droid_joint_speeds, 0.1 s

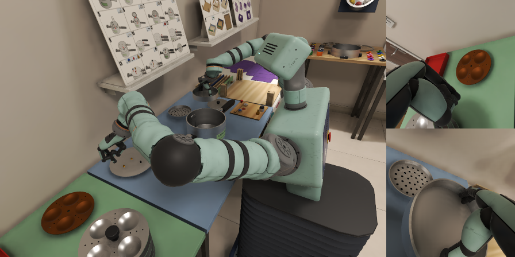R joints 126 76 -107 111 -129 93 -108, 551 -265 153, -6 6 -100, 78 -62 -8, 81, tips 1 -11 99, 19 110 89, 5 107 94. L joints 143 90 -122 109 -131 99 -118, 534 390 217, 0 0 -100, -64 -77 0, 0, tips 18 -37 68, 15 -40 104, 5 -37 63. Torso joints 164. Base. Camera 29 708 685, 44 -70 -56, -86 -50 -5

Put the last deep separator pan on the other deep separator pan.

[0.17, -0.46, 0.15, 0.15, 0.12, 0.47, 0.51, 0.00, 0.000, 0.000, 0.000, 0.000, 0.000, 0.000, 0.000, 0.000, 0.000, 0.00, 0.00, 0.00, 0.00, 0.00, 0.00, 0.00, 1.00, 0.000, 0.000, 0.000, 0.000, 0.000, 0.000, 0.000, 0.000, 0.000, 0.000, 0.000, 0.000, 0.00]
